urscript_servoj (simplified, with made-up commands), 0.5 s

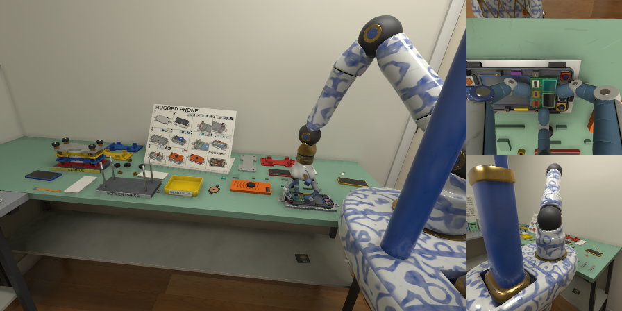R joints -35 39 8 124 -17 18 -2, 333 250 19, 0 0 -100, 51 86 0, 40, tips 0 -31 133, 24 14 133, -23 13 133. Torso joints 590. Base. Camera -434 471 504, 92 4 -40, 7 -100 5
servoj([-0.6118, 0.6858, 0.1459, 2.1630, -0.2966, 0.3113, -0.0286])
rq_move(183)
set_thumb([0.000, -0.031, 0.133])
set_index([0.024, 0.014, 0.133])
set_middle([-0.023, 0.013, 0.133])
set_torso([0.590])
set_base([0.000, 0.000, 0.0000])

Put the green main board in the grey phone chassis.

servoj([-0.6147, 0.6864, 0.1436, 2.1620, -0.2970, 0.3126, -0.0266])
rq_move(176)
set_thumb([0.000, -0.032, 0.134])
set_index([0.026, 0.015, 0.133])
set_middle([-0.025, 0.013, 0.133])
